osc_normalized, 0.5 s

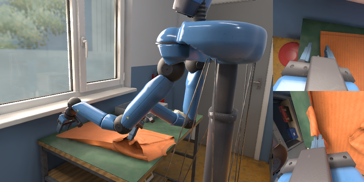R 323 125 77, 9 58 -81, 5 -81 -58, 3. L 741 237 75, 57 -6 -82, -11 -99 0, 45. Base. Camera -191 987 546, 48 -86 -20, -87 -49 2

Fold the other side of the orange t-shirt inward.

[0.000, 0.000, 0.000, 0.000, 0.000, 0.000, 1.00, 0.262, -0.163, -0.258, 0.007, -0.008, 0.015, 0.03, 0.000, 0.000, 0.000]
